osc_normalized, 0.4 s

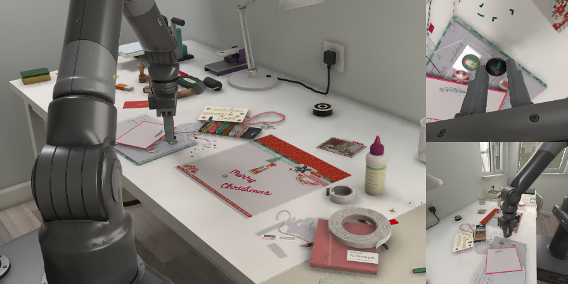R 530 385 50, 0 0 -100, -67 -74 0, 25. Camera -360 -784 702, 60 68 -42, 73 -68 -5

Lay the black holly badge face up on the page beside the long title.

[0.079, -0.600, 0.001, -0.003, -0.002, 0.385, 0.60]
